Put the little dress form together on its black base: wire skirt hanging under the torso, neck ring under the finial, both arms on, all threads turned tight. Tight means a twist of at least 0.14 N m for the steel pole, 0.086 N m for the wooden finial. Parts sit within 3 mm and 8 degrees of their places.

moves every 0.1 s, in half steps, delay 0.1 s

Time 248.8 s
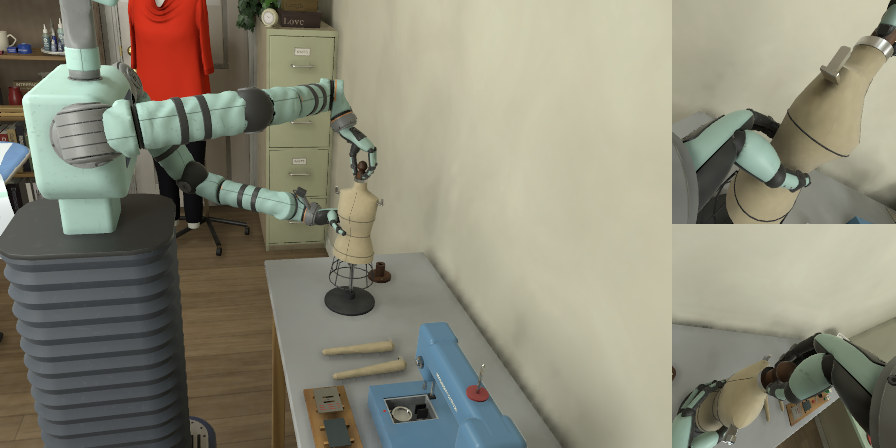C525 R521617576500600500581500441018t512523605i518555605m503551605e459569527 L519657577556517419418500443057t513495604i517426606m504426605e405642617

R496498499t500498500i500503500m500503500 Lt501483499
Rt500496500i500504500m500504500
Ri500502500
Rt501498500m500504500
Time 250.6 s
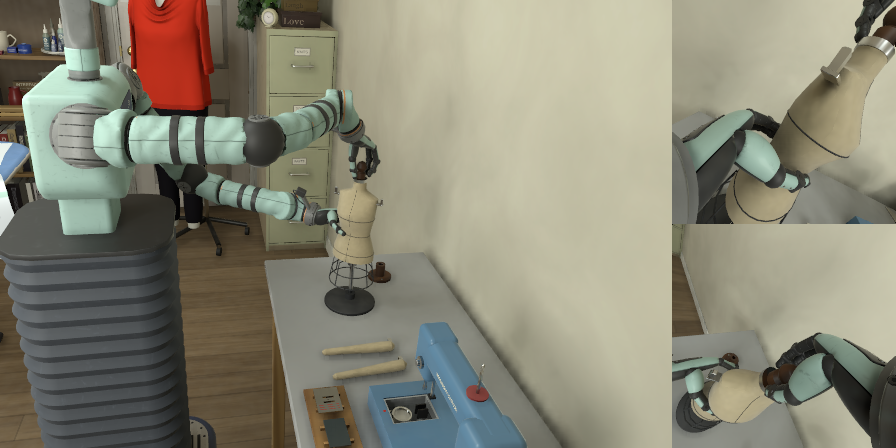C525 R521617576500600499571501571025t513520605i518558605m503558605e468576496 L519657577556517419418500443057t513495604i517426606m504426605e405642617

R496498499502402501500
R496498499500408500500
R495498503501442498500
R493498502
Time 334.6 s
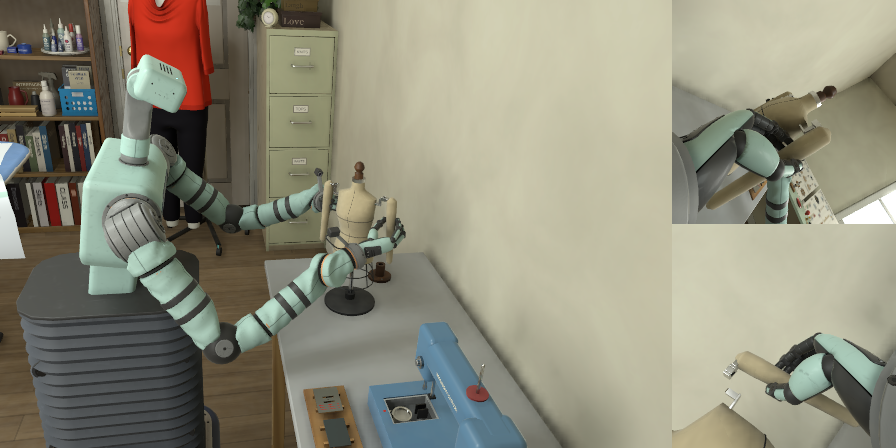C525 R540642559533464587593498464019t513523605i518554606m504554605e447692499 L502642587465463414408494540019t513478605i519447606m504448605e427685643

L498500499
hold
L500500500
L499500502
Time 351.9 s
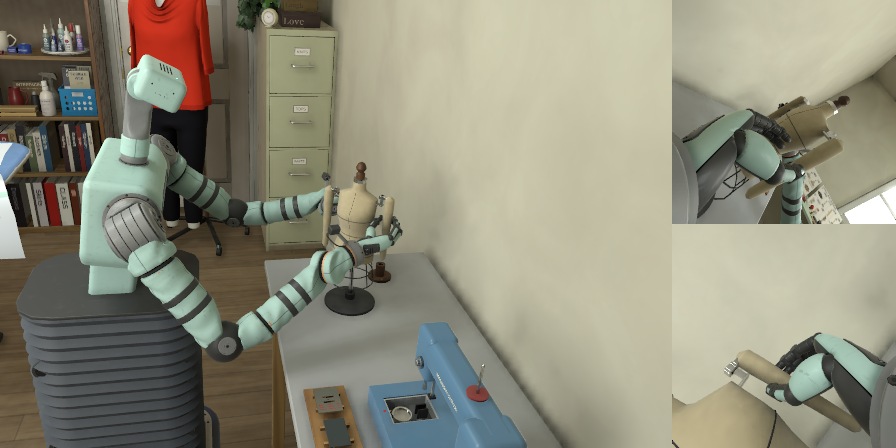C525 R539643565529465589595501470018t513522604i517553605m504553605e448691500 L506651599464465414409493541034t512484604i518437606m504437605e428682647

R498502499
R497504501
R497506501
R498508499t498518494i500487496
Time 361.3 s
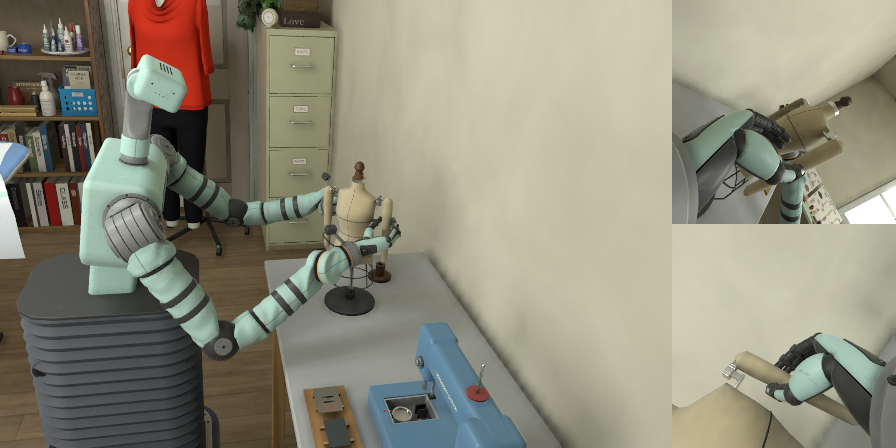C525 R538644564534465587593501464019t513522604i518554605m504554605e445694504 L506651599464465414409493541034t512484604i518437606m504437605e428682647

R500504500501500496500
R500504500
R498504499501500498500
R498504499
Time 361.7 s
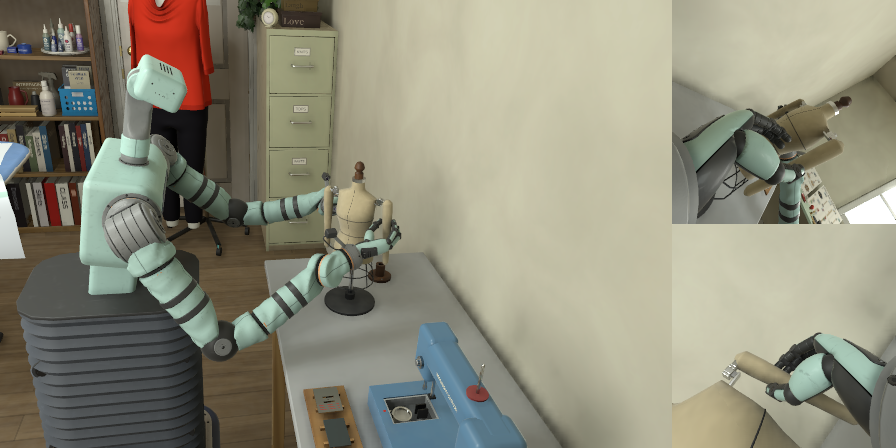C525 R539646564533463587593499464019t513522604i518554605m504554605e444694504 L506651599464465414409493541034t512484604i518437606m504437605e428682647

R498502499
R498502499
hold
R498500499
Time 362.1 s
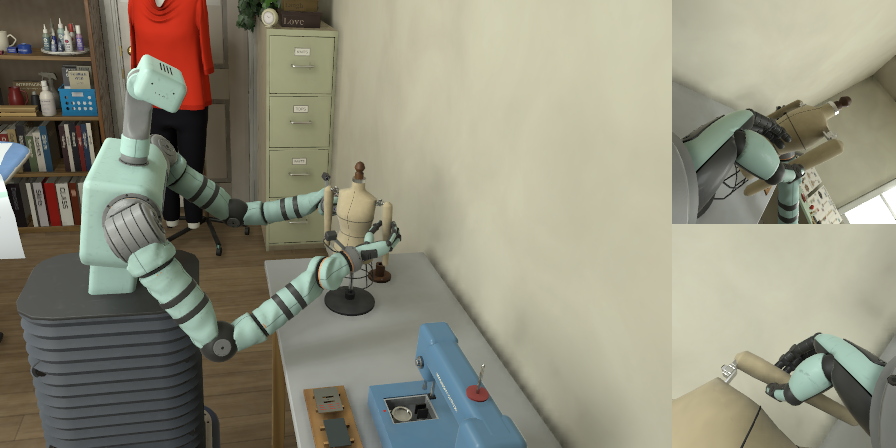C525 R539647564533463587593499464019t513522604i518554605m504554605e444694503 L506651599464465414409493541034t512484604i518437606m504437605e428682647

hold
hold
hold
Rt500506499i499495499m500499500
Rt499500500i500499500m500500501
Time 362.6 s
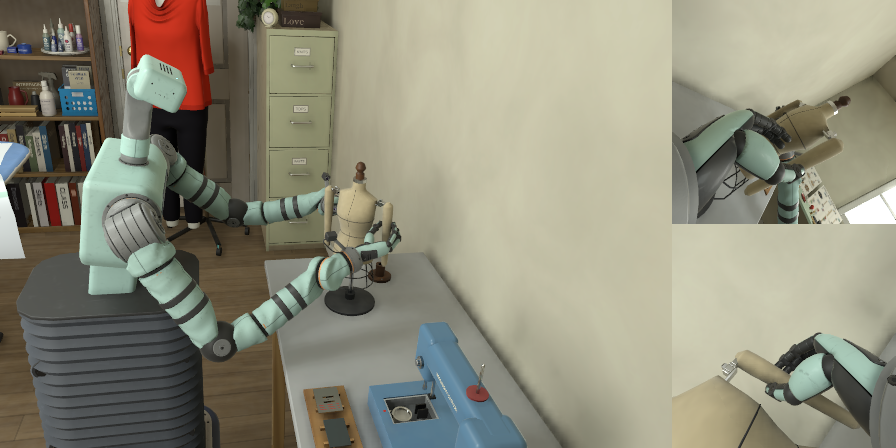C525 R539647564533463587593499464019t514522604i518554606m504554605e444694503 L506651599464465414409493541034t512484604i518437606m504437605e428682647

Rt500499500i500501500m500501500
Rt500499500i500501500m500502500
Rt500498500i500502500m500503500
Rt500498500i500503500m500503500
Rt500494500i500507500m500506500
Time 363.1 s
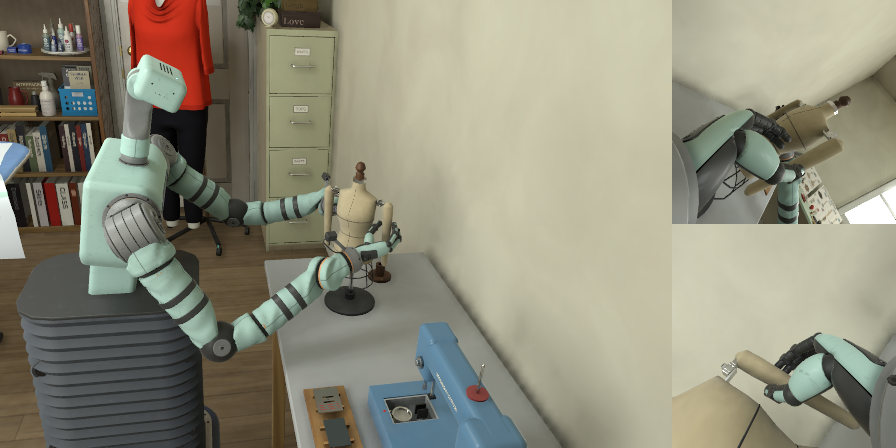C525 R539647564533463587593499464025t513519605i518557606m504557606e444694503 L506651599464465414409493541034t512484604i518437606m504437605e428682647

Rt500495500
hold
Rt499500500
Rm499501499
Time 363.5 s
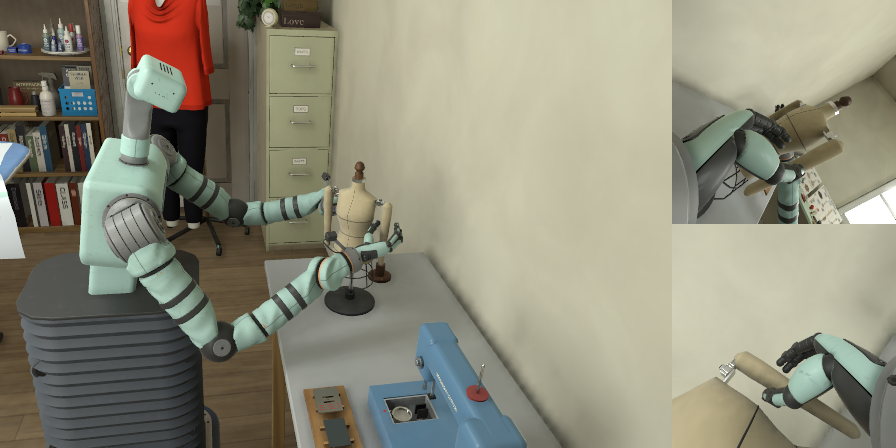C525 R539647564533463587593499464034t513515605i518563606m504562605e444694503 L506651599464465414409493541034t512484604i518437606m504437605e428682647

Rt500501500
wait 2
R492500491
R487506475
R483512463
R481514456
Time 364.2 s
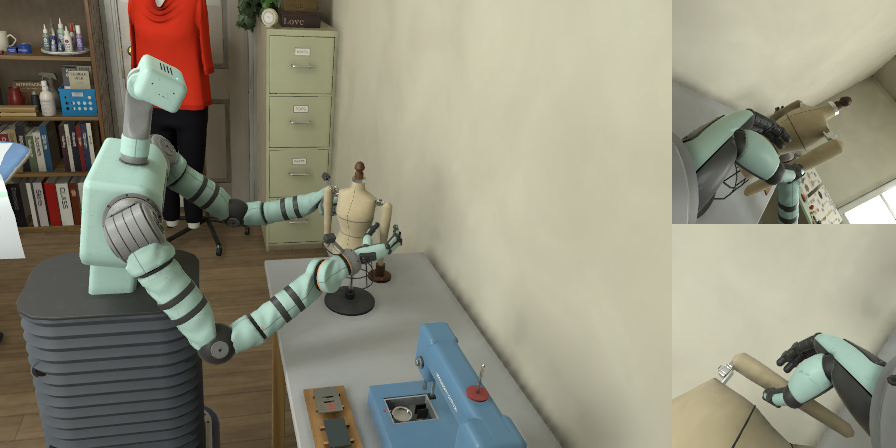C525 R538648561533463587593499464034t513516605i518563606m503563605e442695501 L506651600464465414409493541034t512484604i518437606m504437605e428682647

R484512459
R487510469
R490506480
hold
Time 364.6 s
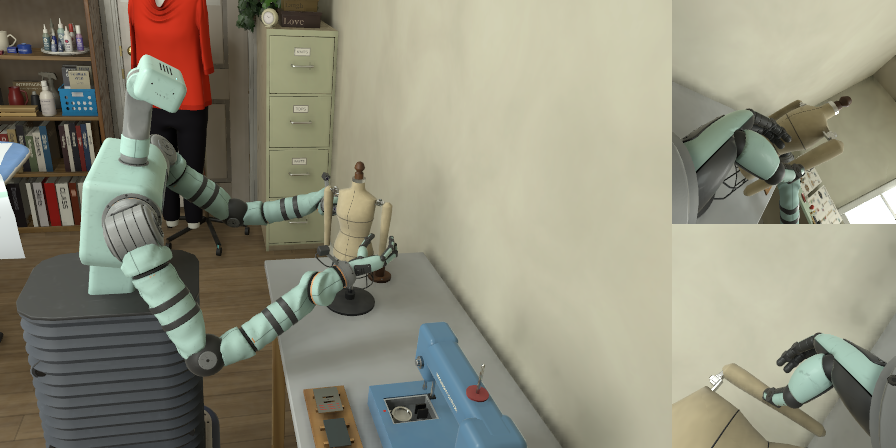C525 R535652552533463587593499464034t513516605i518563606m503563605e438696492 L506651599464465414409493541034t512484604i518437606m504437605e428682647

hold
hold
R511486480 L475486511
R526474458 L452474520
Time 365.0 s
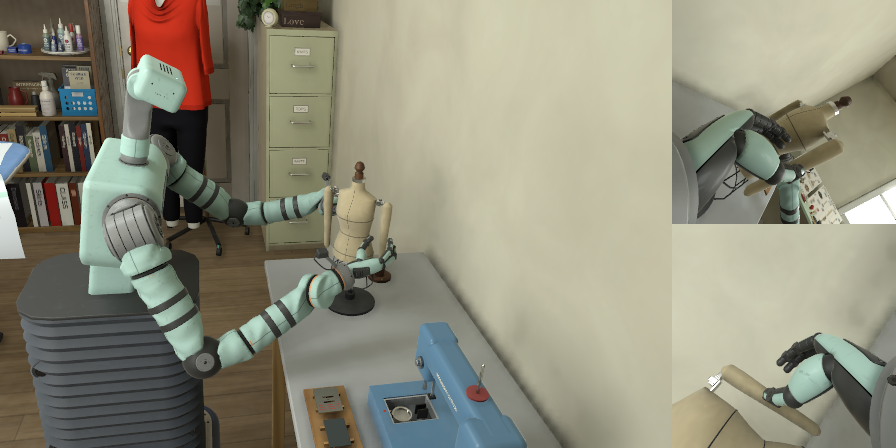C525 R534652552533463587593499464034t513516605i518563606m503563605e438696491 L506651599464465414409493541034t512484604i518437606m504437605e428682647

R535466444 L435466527
R539462437 L429462532
R540460435 L426462533
R539462439 L431466532
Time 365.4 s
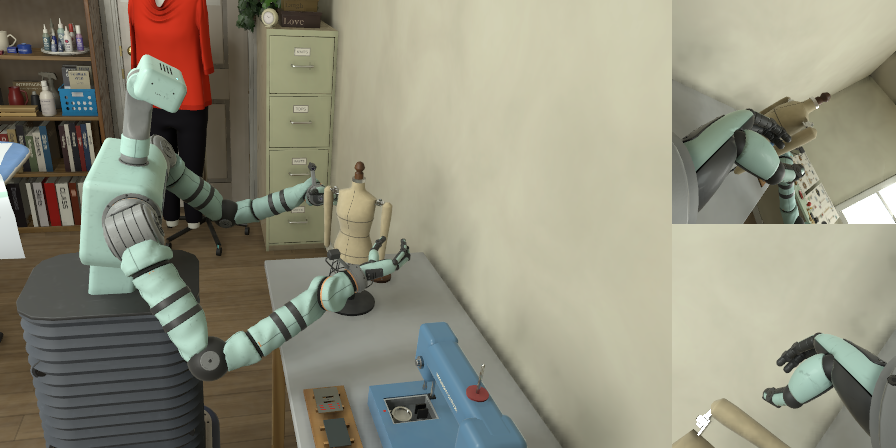C525 R543645539532463587594499465034t513516605i518563606m503563605e446684477 L492643606464465413409492540034t512484604i518437606m504437605e416687657

R530470451 L443472526
R520478464 L458478518
R508486482 L477486512
R502494494
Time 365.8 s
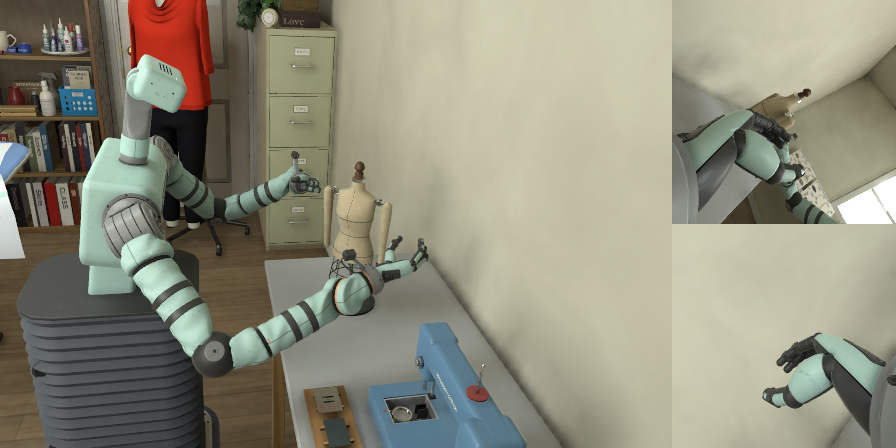C525 R549640530532463587594499465034t513516605i518563606m503563605e449676470 L482639610464465413409492541034t512484604i518437606m504437605e411688662

hold
L498498499
hold
hold
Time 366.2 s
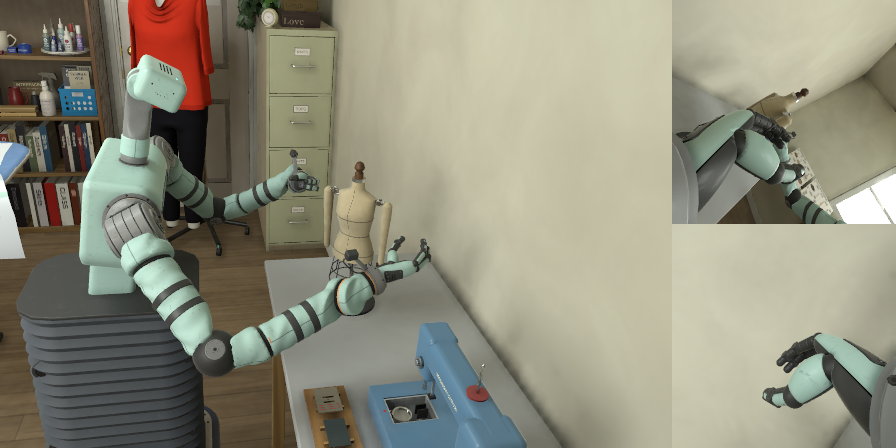C525 R550639529533463587593499464034t513516605i518563606m503563605e450675470 L481638611464465414409493541034t512484604i518437606m504437605e410688662

hold
hold
hold
hold
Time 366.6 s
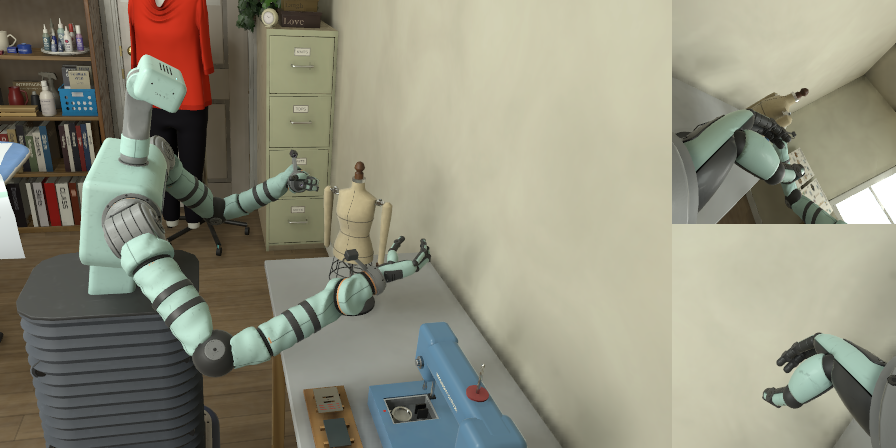C525 R550639529533463587593499464034t513516605i518563606m503563605e449675470 L481638611464465414409493541034t512484604i518437606m504437605e410688662

hold
hold
hold
hold
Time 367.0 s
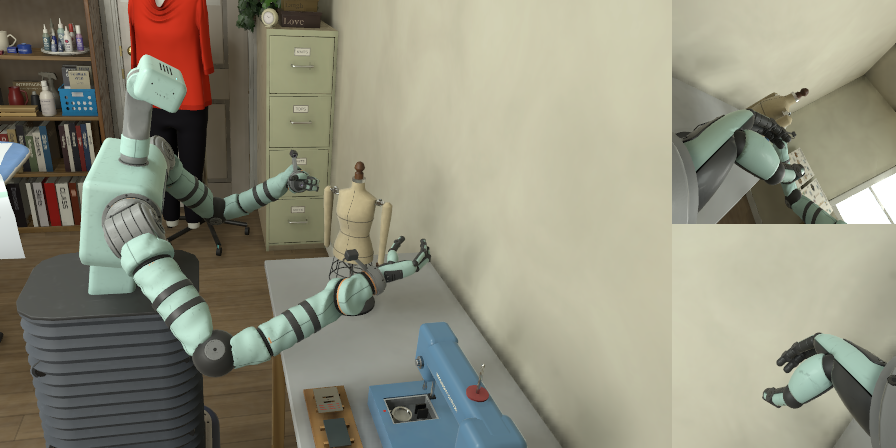C525 R550639529533463587593499464034t513516605i518563606m503563605e449676470 L481638611464465414409493541034t512484604i518437606m504437605e410688662

done
